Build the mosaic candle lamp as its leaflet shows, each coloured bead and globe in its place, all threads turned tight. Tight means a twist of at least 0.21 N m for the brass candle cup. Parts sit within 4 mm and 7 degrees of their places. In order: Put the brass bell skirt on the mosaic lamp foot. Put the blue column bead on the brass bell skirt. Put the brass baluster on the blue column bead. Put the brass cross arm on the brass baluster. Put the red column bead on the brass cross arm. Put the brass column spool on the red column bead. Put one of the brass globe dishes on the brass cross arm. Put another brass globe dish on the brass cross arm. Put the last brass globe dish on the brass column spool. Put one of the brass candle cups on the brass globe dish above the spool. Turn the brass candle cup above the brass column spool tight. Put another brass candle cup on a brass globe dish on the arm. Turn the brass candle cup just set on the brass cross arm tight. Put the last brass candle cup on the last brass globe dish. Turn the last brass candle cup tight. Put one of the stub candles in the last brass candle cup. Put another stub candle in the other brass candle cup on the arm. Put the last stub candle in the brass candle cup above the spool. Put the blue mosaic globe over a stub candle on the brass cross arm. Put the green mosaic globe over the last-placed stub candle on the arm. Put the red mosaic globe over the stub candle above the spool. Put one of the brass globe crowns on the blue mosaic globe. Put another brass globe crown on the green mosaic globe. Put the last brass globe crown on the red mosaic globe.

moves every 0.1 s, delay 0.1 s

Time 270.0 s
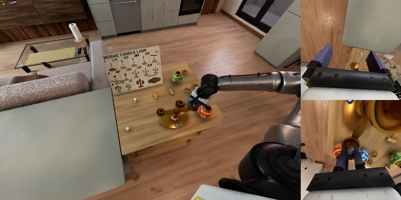C557 R567646336501600501427500568019e637568309 L399579229500600500464500593094e388549150

R500501500
hold
hold
hold
R500500500500500500521
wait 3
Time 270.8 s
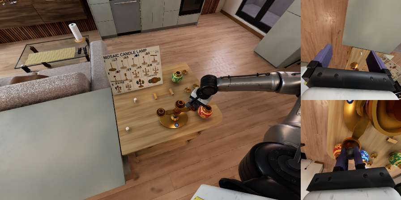C557 R567647336501600501427500568020e637568309 L399579229500600500464500593094e388549150

hold
hold
hold
hold
R500496500
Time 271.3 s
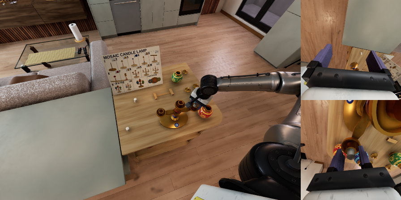C557 R567647336501600501427500568040e637568309 L399579229500600500464500593094e388549150

R500488500
R496480506500498500500
R491476514500495500500
R483480526500492500500
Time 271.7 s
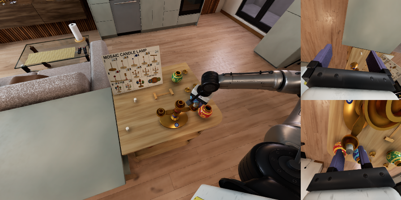C557 R565639339501600501424500565040e637567309 L399580229500600500464500593094e388549150

R476490538500489500500
R468499543500486500500
R464504542500485500500
R459508536500485500500
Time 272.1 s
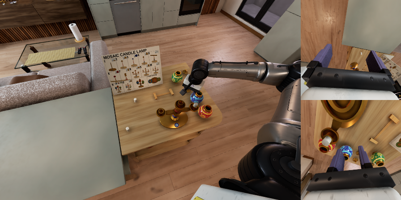C557 R553637355501600500413500550040e624572321 L399579229500600500464500593094e388549150

R455512528501484500500e456511532
R451516519501484500500
R449518511501485500500
R449521505500486500500
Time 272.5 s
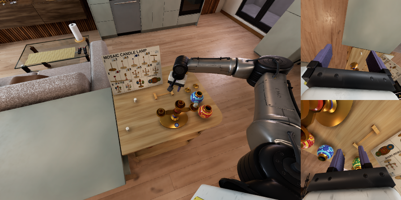C557 R532643364501600501404500529040e605577333 L399579229500600500464500593094e388549150

R448522503500486500500
R448522503500485500500
R448521504500485501500
R449521504500486501500e450513509
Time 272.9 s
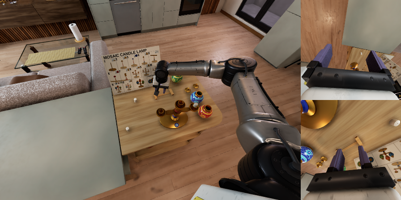C557 R510653366500600500400500507040e584584340 L399579229500600500464500593094e388549150

R449521503501486500500e448512506
R449521503501486500500e446513503
R449522503500486500500e444514499
R451521504500486500500
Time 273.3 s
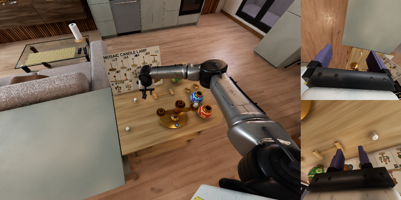C557 R488662367501600500401501486040e561590341 L399579229500600500464500593094e388549150

R453519504500487501500
R462515503500490501500
R475510502501493500500
R488506501501496500500
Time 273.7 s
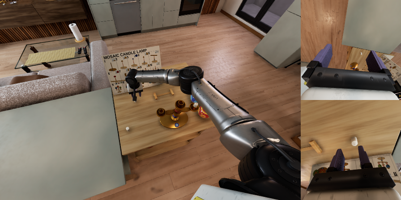C557 R472669368500600500404500471040e542595337 L399579229500600500464500593094e388549150

R496502501
hold
hold
R500500500
hold
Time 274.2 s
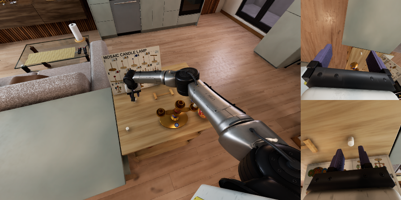C557 R470669368500600500405500470040e541596337 L399580229500600500464500593094e388549150

hold
R500508499
R500516499
R500524498
R500528498
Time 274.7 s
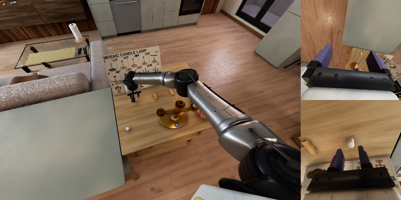C557 R470674368500600500405500470040e539599335 L399580229500600500464500593094e388549149

R500524498
R500517499
R500508501
hold
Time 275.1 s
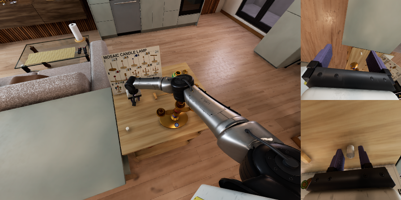C557 R470682367500600500405500470040e537603333 L399579229500600500464500593094e388549150

R500500500
R500500499500500500460
hold
hold
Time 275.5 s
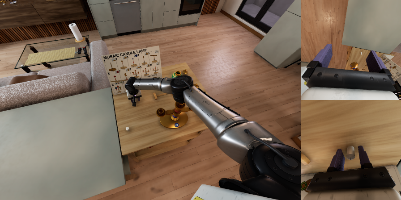C557 R471683367500600500405500470040e537604333 L399580229500600500464500593094e388549150

hold
hold
hold
hold
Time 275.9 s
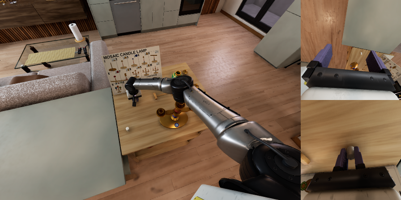C557 R471683367500600500405500470019e537604333 L399580229500600500464500593094e388549150

hold
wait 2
R500492500
R501482500500499500500
R505470497500497500500e516480512
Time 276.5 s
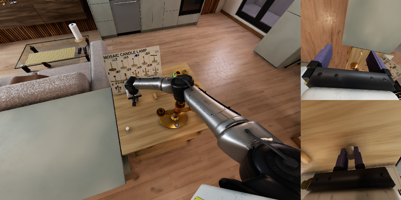C557 R471679367500600500405500469019e538602334 L399579229500600500464500593094e388549150

R510462492500494500500
R517464484499489500500
R525471478499484499500
R528476474499481500500
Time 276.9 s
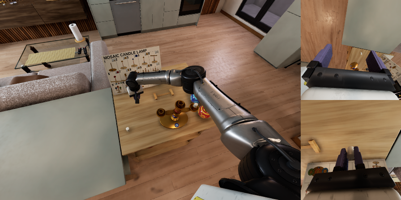C557 R477665361500600500411500455019e552593340 L399580229500600500464500593094e388549149

R529478474500481500500
R528478474500481500500e535483505
R528478473499481499500
R528477473499481499500
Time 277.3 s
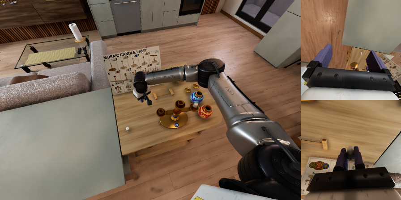C557 R488657351499600501424500435019e564588342 L399580229500600500464500593094e388549150

R528478474499481499500
R529478474500481500500
R528478474500481500500
R528477474499481499500
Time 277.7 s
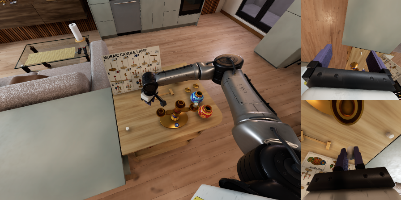C557 R500647340499600501445500416019e578582342 L399579229500600500464500593094e388549150

R528478474499481499500
R526479476500482500500e526488494
R523482479500484500500e523489494
R517487485499488499500e516491496
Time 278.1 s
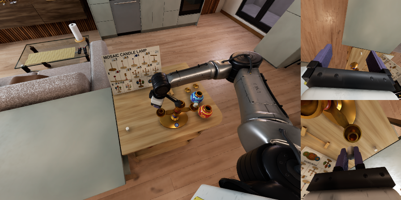C557 R513637329500600501472501404019e593576339 L399579229500600500464500593094e388549150

R511492490499493499500
R505496495500497500500
hold
hold
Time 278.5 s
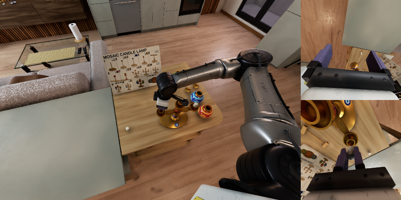C557 R516634326500600500478500402019e595574338 L399579229500600500464500593094e388548150

hold
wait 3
R499507501
R499515501
R499517500
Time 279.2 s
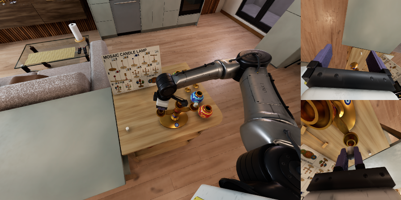C557 R515637327500600500478500402019e595576338 L399579229500600500464500593094e388549150

R500515500
R500510500500500501500
R500506500
R500504500
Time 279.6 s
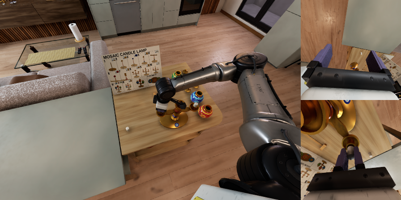C557 R515642326499600500478500402019e594577338 L399579229500600500464500593094e388548150

R500505500
R500506500
R500507500
R500508500
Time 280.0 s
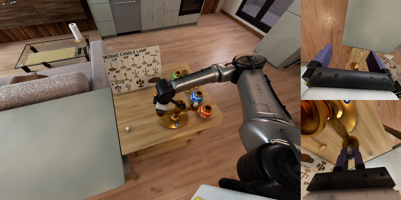C557 R515644326499600500478500402019e594578338 L399579229500600500464500593094e388548150

R500507500
hold
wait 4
R500501500500500500521
hold
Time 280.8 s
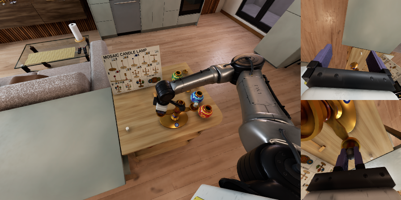C557 R515646326499600500478500402019e594579338 L399579229500600500464500593094e388549150

hold
hold
hold
hold
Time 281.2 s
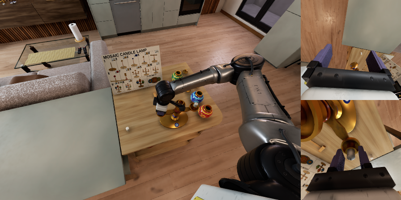C557 R515646326499600500478500402040e594579338 L399579229500600500464500593094e388548150

R500495500
R500488500
R494484499500497500500
R484485496500493500500
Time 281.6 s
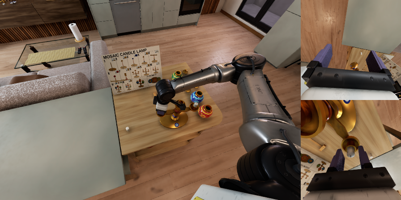C557 R515642326499600500480500402040e594578338 L399579229500600500464500593094e388548150

R472496492500488500500
R462513489500484500500
R457524487500482500500e449513508
R456527487500482500500e447513505
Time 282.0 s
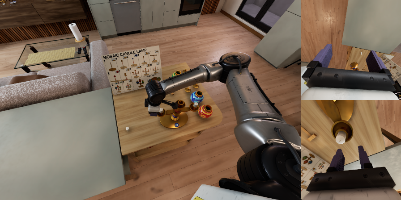C557 R500646322500600500501500400040e577581342 L399579229500600500464500593094e388548150

R456527488500481500500
R456527488500481500500
R456527487500481500500
R456527487500481500500
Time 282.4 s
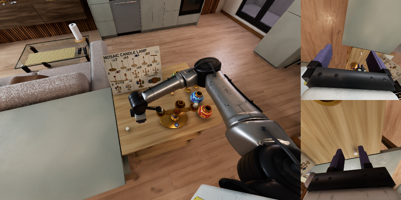C557 R481658316500600500529499404040e555589341 L399580229500600500464500593094e388549150

R458525488501482500500
R462523490501484501500
R471518492500488501500
R482512495500492500500
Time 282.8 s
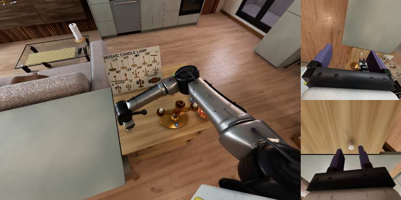C557 R465668312500600500550500414040e538595336 L399580229500600500464500593094e388549150

R490506498500496500500e488501496
Re495498499
hold
hold
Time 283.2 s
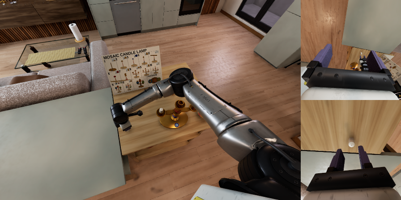C557 R462669311500600500554500416040e535595335 L399580229500600500464500593094e388549150

hold
hold
R500508500
R501517499
R501524498
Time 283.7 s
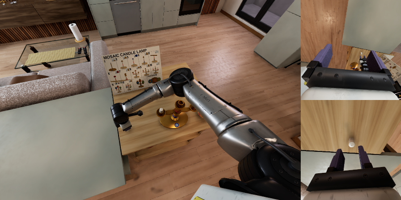C557 R462672311500600500553500415040e535597334 L399580229500600500464500593094e388549150

R501527498
R500524499
R500517500
R500508500
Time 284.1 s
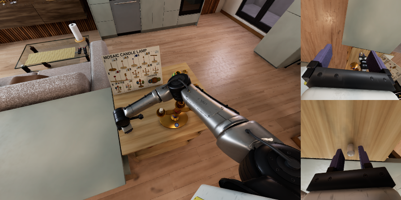C557 R462682310500600500553500415040e534603332 L399580229500600500464500593094e388549150

hold
hold
R500500500500499500460
hold
hold
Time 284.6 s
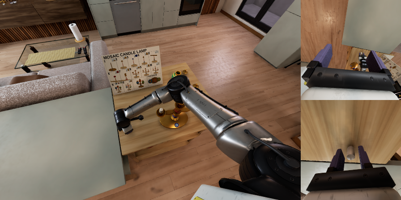C557 R463683311500600500554500416040e534603332 L399580229500600500464500593094e388549150

hold
hold
hold
hold
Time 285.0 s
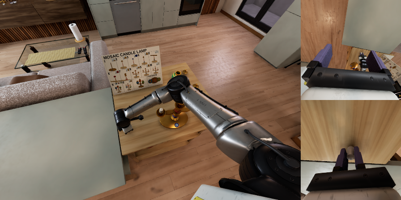C557 R463683311500600500554500416019e534603332 L399580229500600500464500593094e388549150

hold
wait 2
R500492500
R501482501
R505469502e508480510
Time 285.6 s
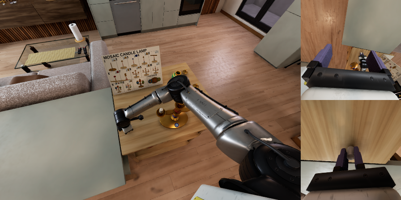C557 R463682310500600500554500416019e534603332 L399580229500600500464500593094e388549150

R512460503500499500500
R522458506500498500500
R531461508500497500500
R537463509500496500500
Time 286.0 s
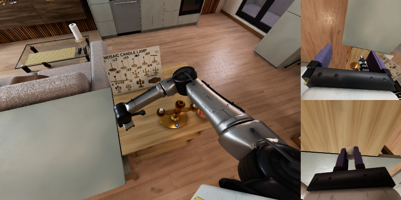C557 R469664312500600500556500417019e545591339 L399580229500600500464500593094e388549150

R539463510500496499500
R539463510500496499500
R539463510499496499500e543474506
R539463510499496500500
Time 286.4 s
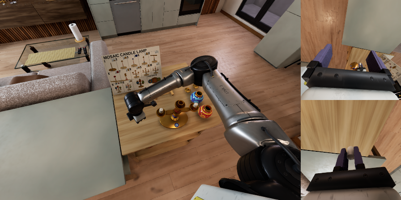C557 R484650316500600501560501420019e558583342 L399580229500600500464500593094e388549150

R539463511500496500500
R540464510500496499500
R541465510500496499500
R542468511500496499500
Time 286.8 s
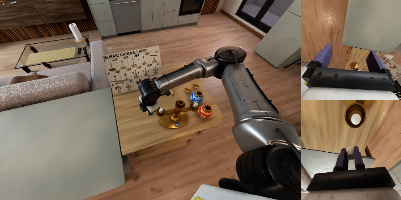C557 R502632321500600500565501424019e583572342 L399579229500600500464500593094e388549150

R544472512500496500500
R547476512499496500500
R550481512499496499500
R550487513500496499500
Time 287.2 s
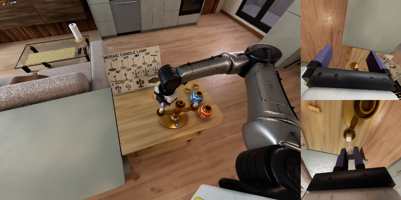C557 R522621326499600500570500428019e606568334 L399579229500600500464500593094e388549150

R547493512500496500500
R536497509500497500500
R523499506
R510500503500499499500
